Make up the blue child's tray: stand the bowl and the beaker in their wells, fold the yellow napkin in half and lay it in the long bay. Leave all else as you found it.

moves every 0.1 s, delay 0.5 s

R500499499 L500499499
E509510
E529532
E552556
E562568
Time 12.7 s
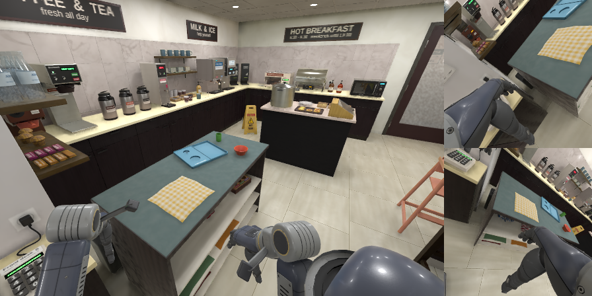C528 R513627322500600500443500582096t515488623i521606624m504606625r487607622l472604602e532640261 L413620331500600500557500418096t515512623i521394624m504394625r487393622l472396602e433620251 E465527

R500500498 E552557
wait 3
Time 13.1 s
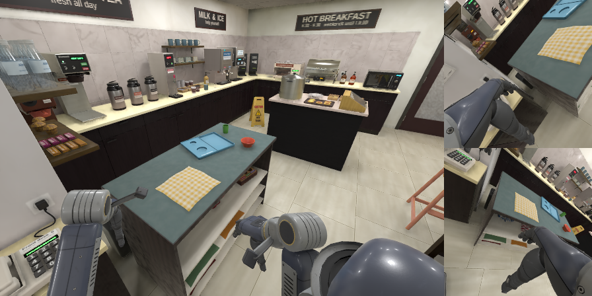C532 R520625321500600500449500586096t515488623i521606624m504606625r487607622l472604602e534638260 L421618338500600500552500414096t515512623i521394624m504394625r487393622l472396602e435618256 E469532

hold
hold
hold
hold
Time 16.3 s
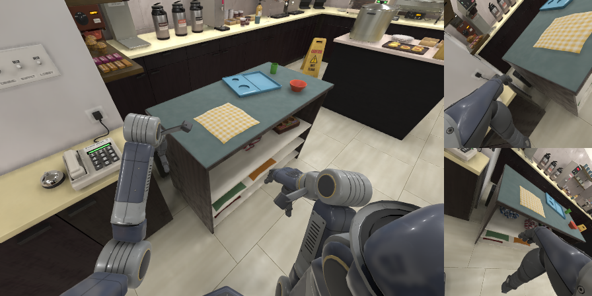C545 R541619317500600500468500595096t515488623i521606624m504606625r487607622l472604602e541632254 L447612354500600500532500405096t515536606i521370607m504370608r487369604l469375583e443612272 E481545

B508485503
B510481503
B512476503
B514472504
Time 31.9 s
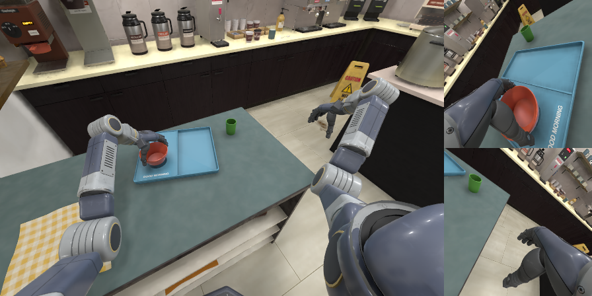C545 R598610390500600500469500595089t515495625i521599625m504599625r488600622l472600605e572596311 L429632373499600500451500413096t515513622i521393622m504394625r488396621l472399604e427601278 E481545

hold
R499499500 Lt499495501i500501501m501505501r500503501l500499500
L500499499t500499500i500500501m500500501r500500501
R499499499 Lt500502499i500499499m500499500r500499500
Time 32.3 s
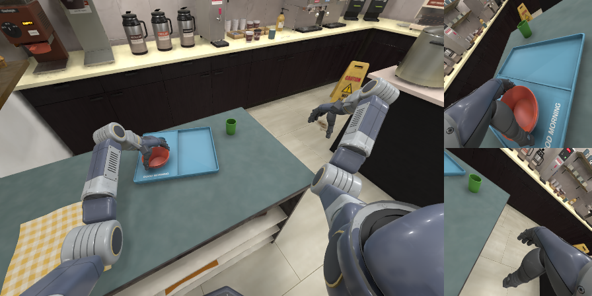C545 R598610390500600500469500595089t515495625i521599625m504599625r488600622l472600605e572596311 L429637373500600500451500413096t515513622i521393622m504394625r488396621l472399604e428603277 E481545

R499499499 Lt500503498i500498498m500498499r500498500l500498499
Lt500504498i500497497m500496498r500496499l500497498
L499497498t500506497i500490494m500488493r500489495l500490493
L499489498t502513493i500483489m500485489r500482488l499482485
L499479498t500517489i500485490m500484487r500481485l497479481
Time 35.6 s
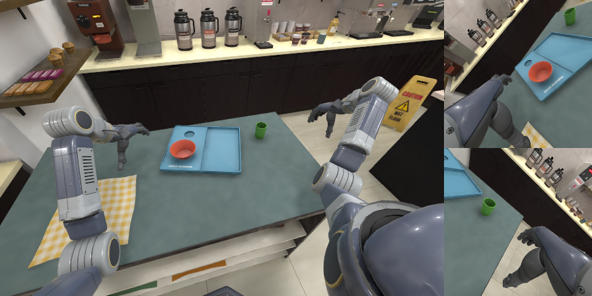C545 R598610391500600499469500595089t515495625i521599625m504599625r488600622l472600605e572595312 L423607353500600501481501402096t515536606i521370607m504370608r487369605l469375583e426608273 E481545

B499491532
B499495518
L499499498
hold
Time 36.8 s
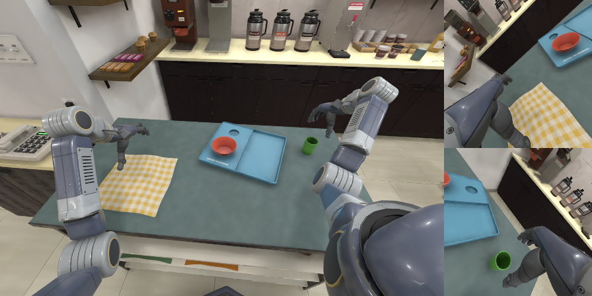C545 R598611391500600499469501595089t515495625i521599625m504599625r488600622l472600605e572595311 L423607353500600501481501402096t515536606i521370607m504370608r487369605l469375583e426608272 E481545

R498514499
R498507499
hold
hold
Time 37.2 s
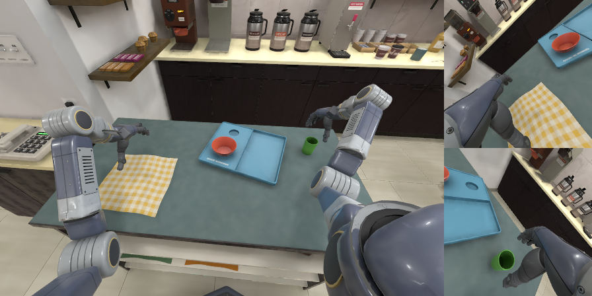C545 R598618391500600499469501595089t515495625i521599625m504599625r488600622l472600605e571598310 L423607353500600501481501402096t515536606i521370607m504370608r487369605l469375583e426608272 E481545

R500510498t500502500i500495500m500496500r500496500
R500522498t500503500i500494500m500495500r500495500l500499501
R500526498t500503500i500495500m500495500r500495500
R500522499t500503499i500495500m500495500r500495500l500498501
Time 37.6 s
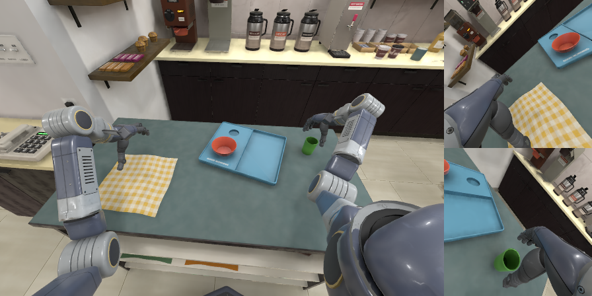C545 R597623392500600500468500595089t515495625i521599625m504599625r488600622l472600605e570601308 L423607353500600501481501402096t515536606i521370607m504370608r487369605l469375583e426608272 E481545

R499513499t500503499i500495500m500495500r500495500l500496502
Rt500503500i500495500m500495500r500495500l500495502
Rt500506500i500495500m500495500r500495500l500495502
Rt500506500i500495500m500495500r500495500
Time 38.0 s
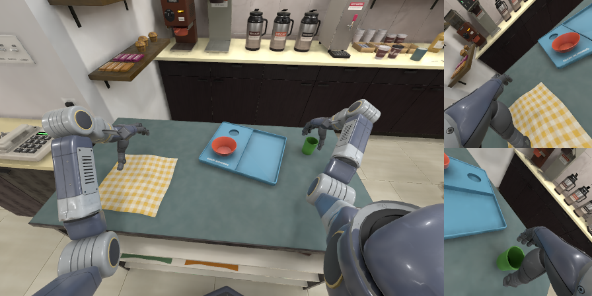C545 R597630391500600500468500595082t515497625i521594625m504595625r488596622l472600605e569602307 L423607353500600501481501402096t515536606i521370607m504370608r487369605l469375583e426608272 E481545

Ri500495500m500495500r500495500l501492501
Rt500505500i500495500m500495500r500495500
Rt500505500i500495500m500495500r500495500l500494500
Rt500505500i500495500m500495500r500495500l500495500
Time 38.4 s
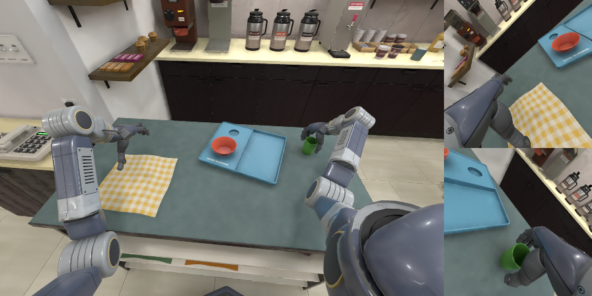C545 R597635391500600500469500595072t515501624i521588625m504589625r488590622l472594608e569604306 L423607353500600501481501402096t515536606i521370607m504370608r487369605l469375583e426608272 E481545

Rt500505500i500495500m500495500r500495500l500494500
Rt500505500i500495500m500495500r500495500l500494500
Rt500504500i500495500m500495500r500495500l500494500
Rt500499500i500501500m500495500r500495500l500494500
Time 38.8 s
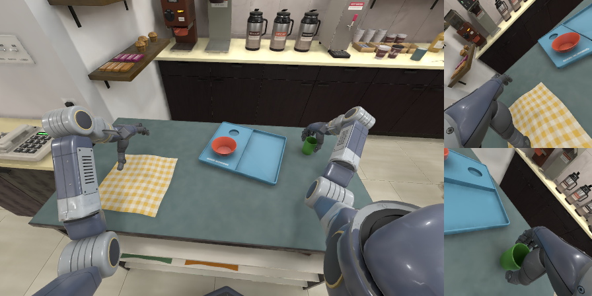C545 R597635391500600500469500595059t515508624i521582625m504583625r488583622l473585609e569604306 L423607353500600501481501402096t515536606i521370607m504370608r487369605l469375583e426608272 E481545

Rt500505500i500499500m500499500r500495500l500496500
Rt500512499i500495499m500499499
Rt501519498i500491499m500498499
Rt501518497m500496498
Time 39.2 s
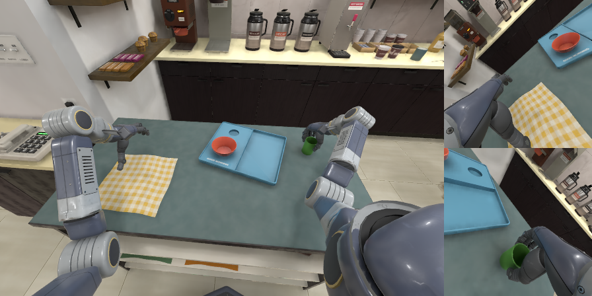C545 R597635391500600500469500595048t515513624i521576625m504577625r488577622l473578609e569604306 L423607353500600501481501402096t515536606i521370607m504370608r487369605l469375583e426608272 E481545

Rt501518497i500489498m500493498r500498500l500498500
Ri499488498m500492498
Rr500498500
Rm500492499
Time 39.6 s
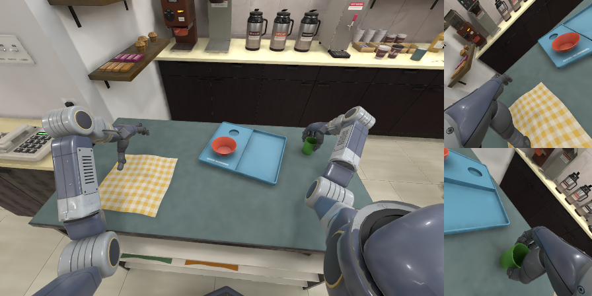C545 R597635391500600500469500595046t515515624i521576625m504576625r488572622l473573609e569604306 L423607353500600501481501402096t515536606i521370607m504370608r487369605l469375584e426608272 E481545

R500497498 L498500498t500497504i500504504m500504504r500505504l501504505
R500487498 L491505499t500489510i500512510m500512510r500513510l502511511
R497476500 L482511500500501500500t500489509i500513510r500513510l502511511
R485471504 L472517500501502500500t500490507i500514510m500512509r500512509l501510509
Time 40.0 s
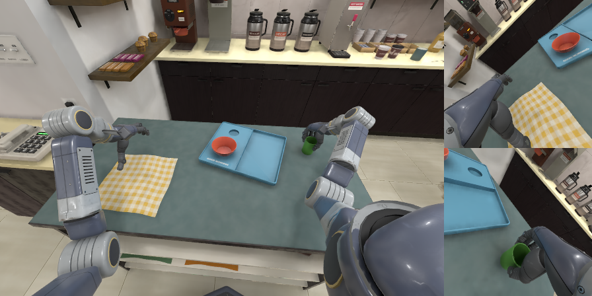C545 R597635391500600500469500595045t515516624i521576625m504577625r488570622l472571609e569604306 L423607353500600501481501402096t515536606i521370607m504370608r487369605l469375584e426608272 E481545

R471471508 L465521500501503500500t500494504i500513508m500512508r500512508l501510508
R460479512 L461524501501503499500t500496503i500513507m500512507r500513506l501510507
R454488514500499500500 L460525501501503500500t500496502i500514504m500512504r500514503l500509506
R452494515 L461525501501503500500t500495502i500512502m500512501r500512501l500509505
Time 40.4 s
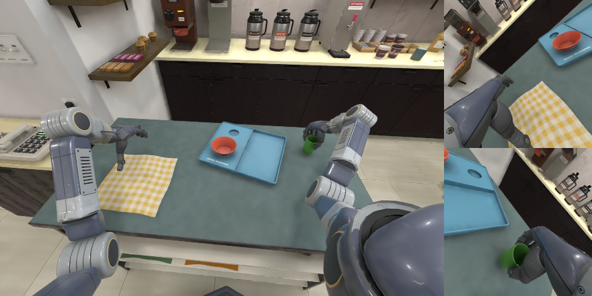C545 R597631391500600500469500595045t515516624i521576625m504576626r488569622l472571609e569604306 L421608353500600501481501402096t515530613i521378614m504377615r487378612l471383592e425608272 E481545

R452497516 L463525501501502500500t500491504i500510500m500511500r500512500
R452497516500499500500 L466527501t500489505i500505500m500511500r500505500l501507503
R452496515 L472528500t500490503i500505500m500506500r500505500l500506503
R452497515 L482524500t500490501m500504500r500503500l500501500
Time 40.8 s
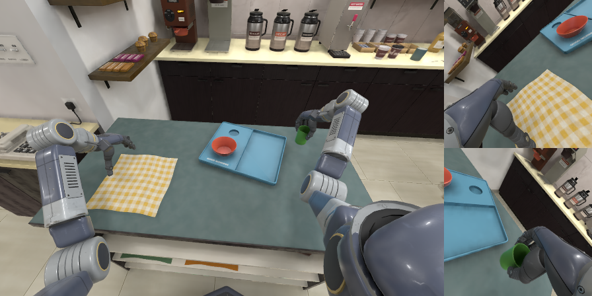C545 R584621396500600500468500595045t515516624i521575625m504576626r488569622l472571609e565602310 L406618354501600501476501403096t515521619i521394624m504392624r488394621l472395602e421609269 E481545

R451497515 L491518499t500492500l500502501
R452496515501499500500 L497509499t500494500
R452496515 Lt500497500i500501500
R452497515500499500500 L501499499500501500500t500493501i500503500m500502500
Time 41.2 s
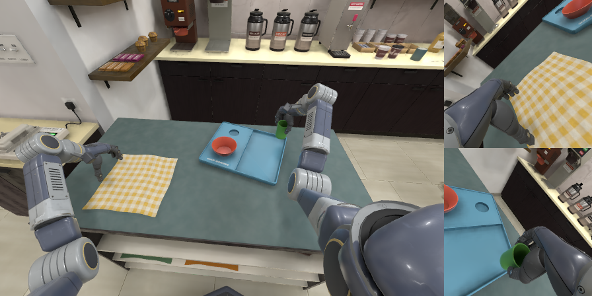C545 R563620404500600500467500594045t515516624i521575625m504576626r488569622l472571609e557601313 L390631355501600502474502404089t515511623i521407625m504407625r488406621l472405607e416607268 E481545

R452497515 Lt500497500i500500501m500501500
R454498515 Lt500498500i500499500
R457500514
R468503510 L500499498
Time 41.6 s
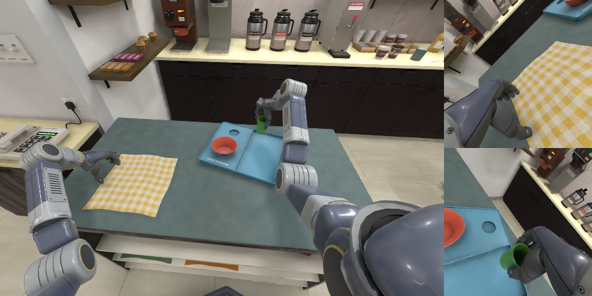C545 R542619411500600500466500594045t515516624i521575625m504576626r488569622l472571609e548598316 L386637356501600502474502403076t515501624i521409625m504409625r488409621l472407608e415607267 E481545

R480506505
R491504501
R498501499
hold
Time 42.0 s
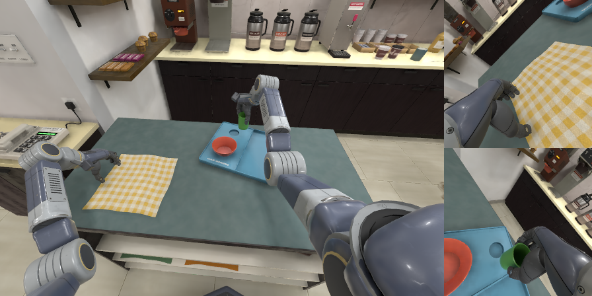C545 R521619419500600499465501594045t515516624i521575625m504576626r488569622l472571609e540590321 L387637356501600502473502404072t515497624i521410626m504410625r488409621l472407608e415607267 E481545

hold
hold
hold
hold
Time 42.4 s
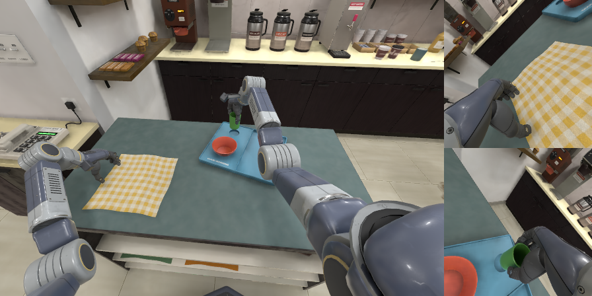C545 R513621421500600499466501594045t515516624i521575625m504576626r488569622l472571609e535586322 L386637355501600502473502404072t515497624i521410625m504410625r488409621l472408608e415607267 E481545

R502499498
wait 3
R500509499
R500520499
R500522498
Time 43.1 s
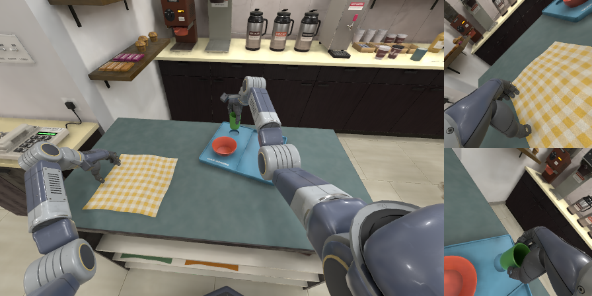C545 R513621421500600500466500594045t515516624i521575625m504576626r488569622l472571609e535586322 L386637355501600502473502404072t515497624i521410625m504410625r488409621l472408608e415607267 E481545

R500518499
R500516499
R500513498
R500507498
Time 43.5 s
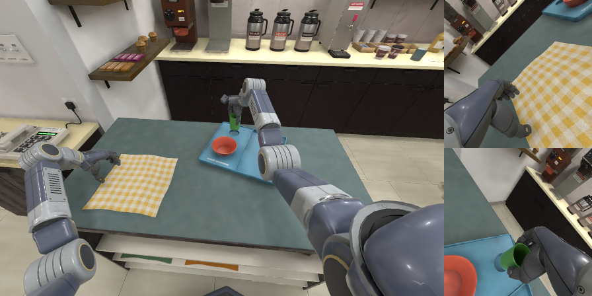C545 R513624422500600500466500594045t515516624i521575625m504576626r488569622l472571609e535586322 L386637355501600502473502404072t515497624i521410625m504410625r488409621l472408608e415607267 E481545

hold
hold
Rt501513498i500492499m501494499 L501499499
Rt500504500i500497500m500498500 L501499500
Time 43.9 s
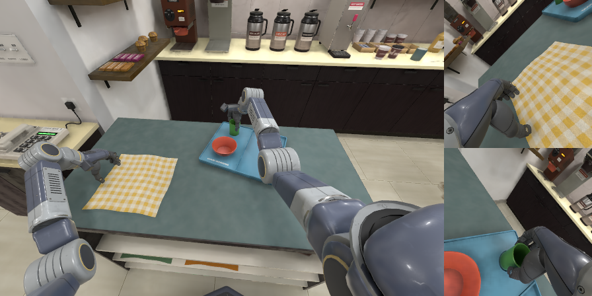C545 R513633422500600500466500594045t515516624i521575625m504576626r488569622l472571609e535588321 L386637355501600502473502404072t515497624i521410625m504410625r488409621l472408608e415607267 E481545

R501498498t500499500i500501500m500501500r500501500l500501500 L501499500501499500500
Rt500498500i500502500m500502500r500503500l500503500
Rt500497500i500503500m500503500r500504500l500504500 L501499498500500500500
R500497498t500496500i500504500m500504500r500505500l500505500
R500487498t500490500i500511500m500511500r500515500l500517500
R498476496t500489500i500513500m500513500r500516501l500517499 L500499499
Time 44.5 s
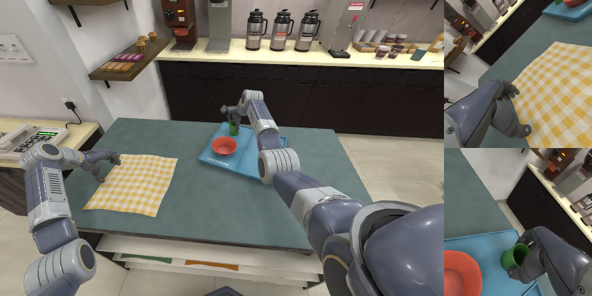C545 R513634422500600500466500594046t515515624i521576626m504576626r488569622l472571609e535589321 L387637355501600502473502404072t515497624i521410625m504410625r488409621l472408608e415607267 E481545

R490469488t500492500r500516500
R480470479l500505499
R471480470500502500500r500504499
R466490465500504500500
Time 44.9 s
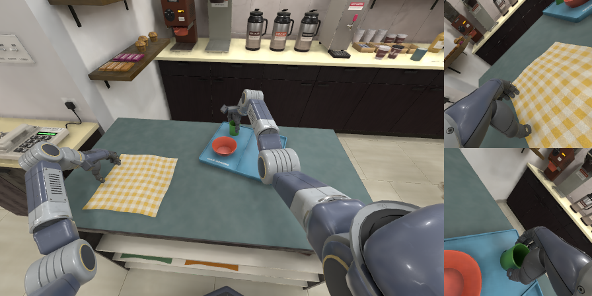C545 R513633422500600500466500594053t515511624i521579626m504580626r488573622l472575609e535589321 L387637355501600502474502404072t515497624i521410625m504410625r488409621l472408608e415608267 E481545

R463497463500505500500
R462500463500505500500
R462501463500506500500
R463500463500506500500
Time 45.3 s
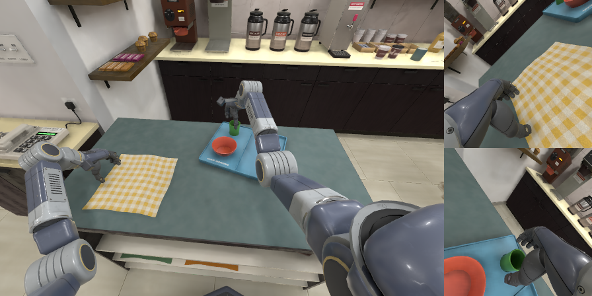C545 R508622417500600500466500594076t515501625i521592626m504592626r488592622l472593608e533591320 L387637355501600502474502404072t515497624i521410625m504410625r488409621l472408608e415608267 E481545

R463499463500506500500
R463500463500506500500t500501500
R463500463500506500500
R464500463500506500500
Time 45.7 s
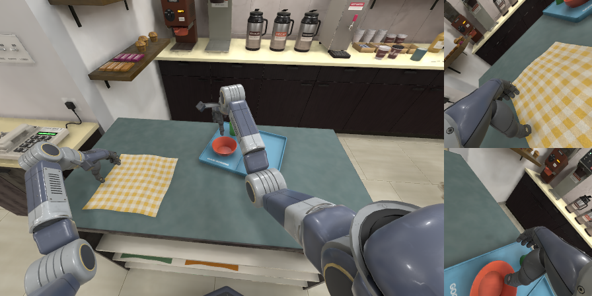C545 R492619402500600501472499596076t515501625i521592626m504592626r488593621l472592608e527602311 L387637356501600502474502404072t515497624i521410625m504410625r488409621l472408608e415608267 E481545

R464500463500506500500
R463499463500506500500
R463499463500506500500
R463500464500506500500
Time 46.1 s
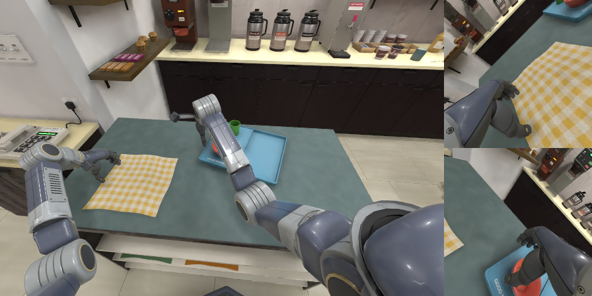C545 R476619386500600502482498598076t515501625i521592626m504592626r488593621l472592608e520608304 L387637356501600502474502404072t515497624i521410625m504410625r488409621l472408608e415608267 E481545

R464505465500504500500
R467513466500503500500
R474525473
R482534481
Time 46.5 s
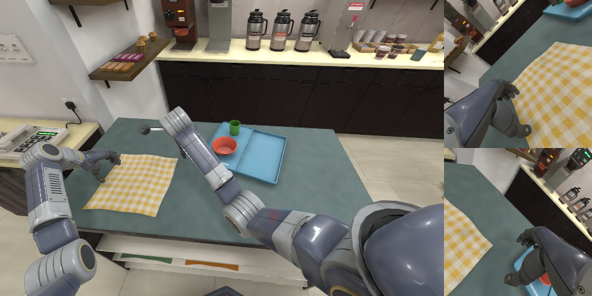C545 R459620370500600502491498600076t515501625i521592626m504592626r488593621l472592608e512609298 L387637356501600502474502404072t515497624i521410625m504410625r488409621l472408608e415607267 E481545

R492532490
R498524496
R501513498
hold
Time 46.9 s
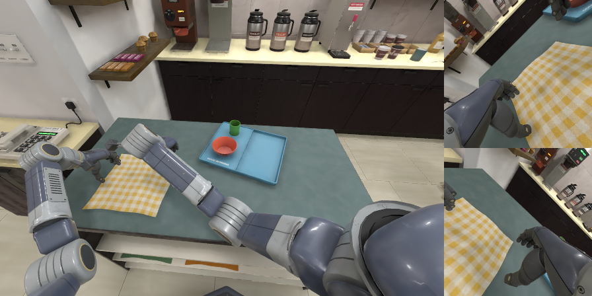C545 R443622355501600503499497600076t515501625i521592626m504592626r488593621l472592608e504608292 L387637356501600502474502404072t515497624i521410625m504410625r488409621l472408608e415607267 E481545

hold
hold
hold
hold
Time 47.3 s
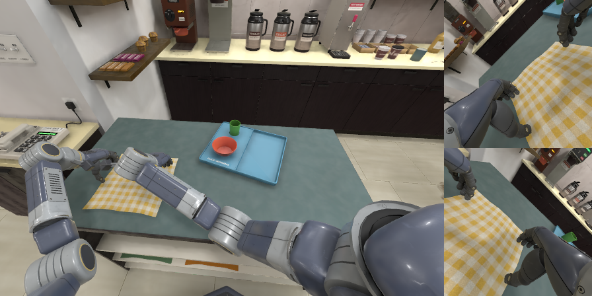C545 R437636349501600502499498600076t515501625i521592626m504592626r488593621l472592608e504611288 L387637356501600502474502404072t515497624i521410625m504410625r488409621l472408608e415607267 E481545

R501500500 L502499500
R502500501 L503499500
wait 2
R501499499
hold
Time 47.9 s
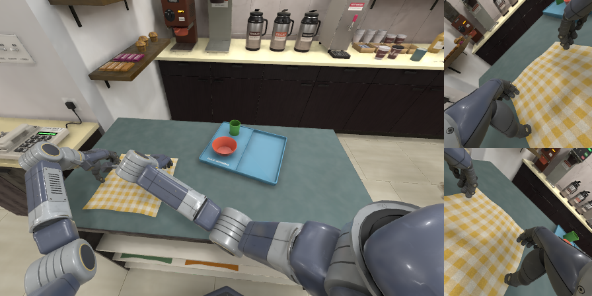C545 R437637349501600502499498600076t515501625i521592626m504592626r488593621l472592608e505611287 L387637356501600502474502404072t515497624i521410625m504410625r488409621l472408608e415607267 E481545

R501503500 L500503499
R502510500500499501500 L499510500
R503515501 L498514500500499501500
R502514501 L498514500
R502511500 L500512499
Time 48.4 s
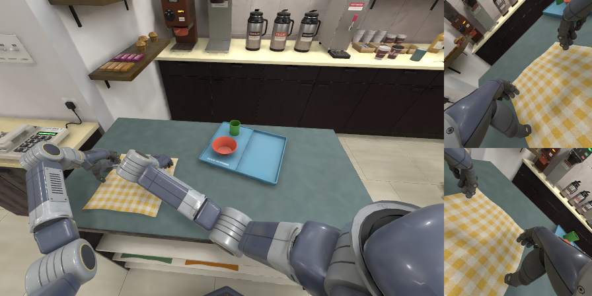C545 R438637350501600502499498600076t515501625i521592626m504592626r488593621l472592608e505611288 L387637356501600502474502404072t515497624i521410625m504410625r488409621l472408608e415608267 E481545

R502509499 L501508499500500500500
R502506499 L501504499
hold
Rm500500499
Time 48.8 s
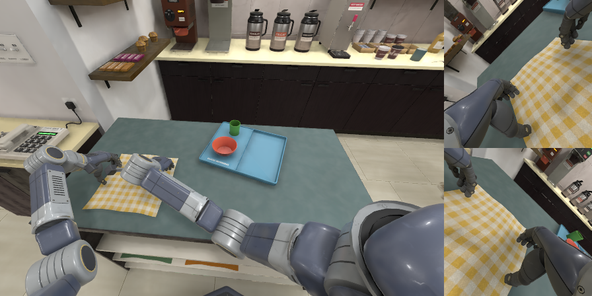C545 R438642350500600502498498600076t515501625i521592626m504592626r488593621l472592608e506613287 L386642356500600502474502403072t515497624i521410625m504410625r488409621l472408608e415608267 E481545

hold
Rt501500500 L501502499
R501501499t500505500i500496500m500495500r500495500l500494501 Lt500494500i500506500m500505500r500505500l500505501
R501500499l500494501 L501500499
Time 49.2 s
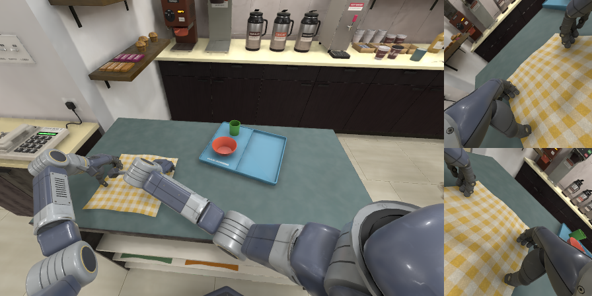C545 R438645350500600502498498600076t515501624i521592626m504592626r488593621l472592608e507614287 L386645356500600502475502403072t515497624i521410625m504410625r488409621l472408608e415609267 E481545

Rt500505500m500495500r500495500l500496500 Li500506500m500505500r500505500l500506501
Rt500505500i500496500m500495500r500495500 Lt500494500i500505500m500505500r500505500l500505500
Rt501506500m500495500r500495500l499503498 Lt500494500i500505500m500505500r500505500l500505500
Ri500496500m500495500r500495500l499503498 Lt500494500i500505500m500505500r500505500l500504500
Rt500506500i500496500m500495500r500495500l499503498 Lt500494500i500505500m500505500r500505500l500504500
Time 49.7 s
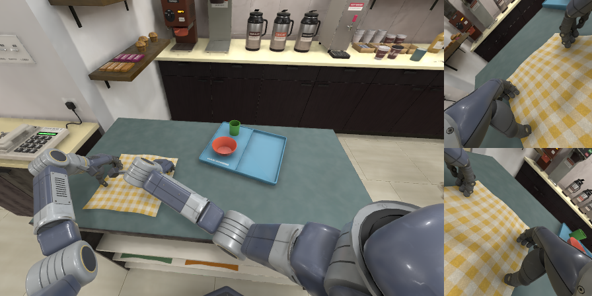C545 R438645350500600502498498600074t515501624i521591626m504591625r488592621l473590609e507613287 L386645356500600502475502403071t515497624i521411625m504411625r488410621l472409609e415608267 E481545

Rt500506500i500496500m500495500r500495500l499503498 Lt500493500i500505500m500505500r500505500l500505500
Rt500506500i500495500m500495500r500495500l499508498 Li500505500m500504500r500505500l500504500
Rt500506500i500495500m500495500r500495500 Lt500493500i500505500m500504500r500505500l500504500
Rt500506500i500495500m500495500r500495500 Lt500493500i500505500m500504500r500505500l500505500
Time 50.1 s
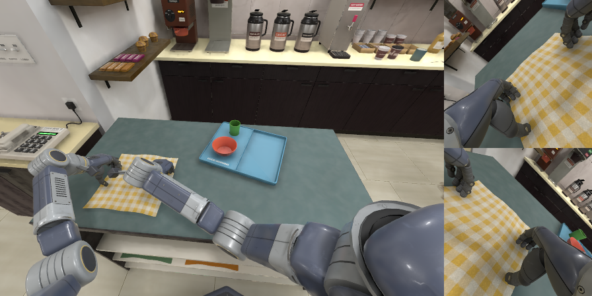C545 R438645350500600502498498600065t515504624i521586626m504584625r488585621l473583611e507613287 L386645356500600502475502403061t515494624i521419625m504418625r488417621l473417609e415608267 E481545

Rt500506500i500495500m500495500r500495500 Li500505500m500504500r500505500
Rt500506500i500494500m500495500r500495500 Lt500493500i500505500m500504500r500505500l500505500
Rt500506500i500494500m500495500r500495500 Lt500493500i500505500m500504500r500505500l500505500
Rt500506500i500494500m500495500r500495500 Li500505500m500504500r500505500l500505500
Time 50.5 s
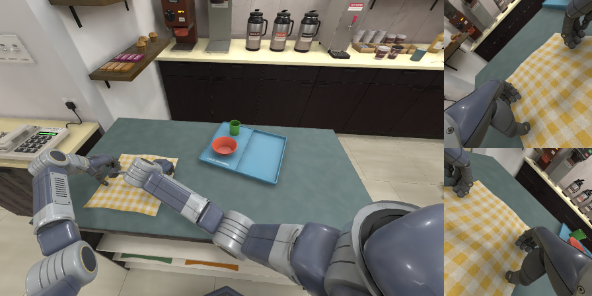C545 R438645350500600502498498600057t515507624i521581626m504578625r488579621l473584611e507613287 L386645356500600502475502403052t515491624i521425625m504424625r488423621l472423609e415608267 E481545

Rt501506500i500494500m500495500r500495500 Lt500493500i500505500m500504500r500505500l500505500
Rt501506500i500494500m500495500r500495500 Lt500493500i500505500m500504500r500505500l500505500
Rt500501500i500494500m500495500r500495500 Lt500492500i500505500m500504500r500505500l500506500
Ri500494500m500495500r500495500 Lt500492500i500505500m500504500r500505500l500506500
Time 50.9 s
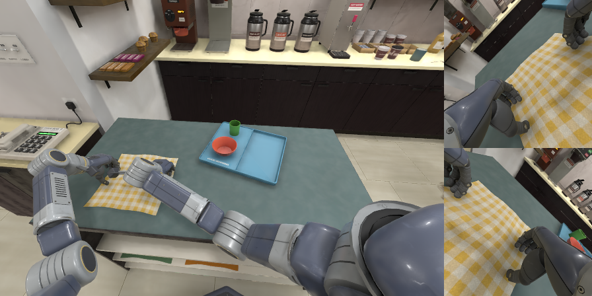C545 R438645350500600502498498600047t515510624i521574626m504571625r488572621l472590609e507613287 L386645356500600502475502403043t515489624i521431625m504429625r488430622l472428609e415608267 E481545

Ri500494500m500495500r500495500 Lt500497500i500505500m500504500r500505500l500506500
R501500500i500493500m500495500r500495500 Li500505500m500504500r500505500l501506500
Ri500493499m500495500r500495500 Li500505500m500504501r500505500l501506500
Ri500493499m500495500r500495500 Li500506500m500504501r500505500l500506500
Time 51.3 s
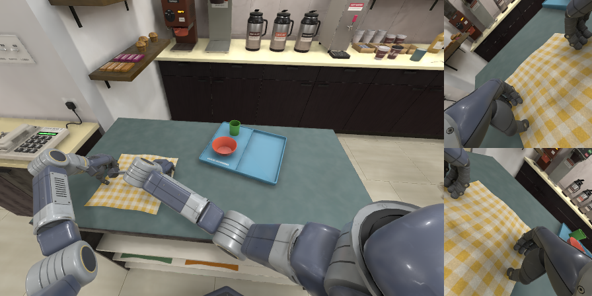C545 R438645350500600502498498600037t515513624i521566626m504565625r488566622l472590609e507613287 L386645356500600502475502403035t515486624i521438625m504434625r488436622l472435609e415608267 E481545

Ri500494500m500495500r500495500 Li500506500m500505500r500505500l500506500
Ri500496500m500495500r500495500 Li500506499m500506500r500505500l500505500
Ri500494499m500495500r500495500 Li500505498m500506499r500505500
Rm500495500r500495500 Lm500506499r500504500
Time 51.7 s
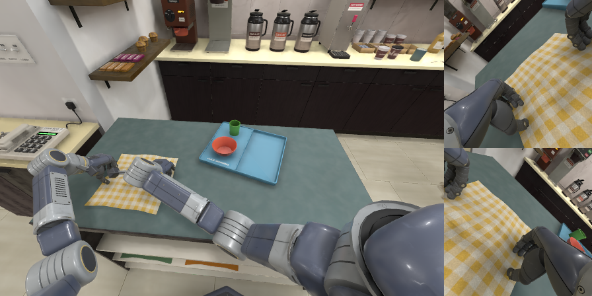C545 R438645350500600502498498600031t515513624i521559626m504559625r488560622l472590609e507613287 L386645356500600502475502403029t515485625i521444626m504439625r488442622l472443609e415608267 E481545

Rt501512499i500496499m500498499r500495500 Lm500506500r500503500
Rt502529494i499489495m501494496l500499500 Lm500505500
Rt504543486i498481490m501490494l500498501 Lt501482498i500501500m500501499
Rt504539484i497481489m501488494l500498501 Lt503466492i499510496m500505496
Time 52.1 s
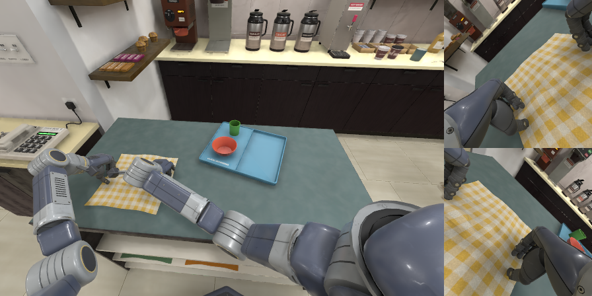C545 R438645350500600502498498600024t515513624i521551626m504553626r488553622l472590609e507613287 L386645356500600502475502403022t515485625i521451625m504445626r488449622l472450610e415608267 E481545

Ri497484491m501492497l500498501 Lt505455483i498519491m501509494
Rt501493504i501504502m499504504l500498500 Lt505461481i496519489m501511495
Rt501497504i500506502m500508503r500504500l500498500
Rt501500503i500505502m500506502r500502500l500498499 Lt506465482i497520488m500510495
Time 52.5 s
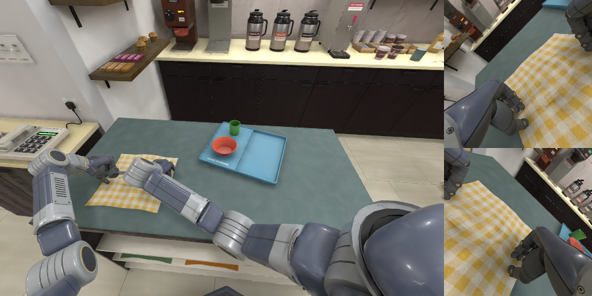C545 R438645350500600502498498600006t515525623i521544623m504547624r488547622l472590609e507613287 L386645356500600502475502403017t515484625i521454624m504451626r488453622l472451610e415608267 E481545

Rt501505501i500502501m500501501r500499500l500497499 L501499499t506465482
Rt501507500l500497500
Rt501507500l500495500 L501500500t507466481
R501501501t501507500l500495500
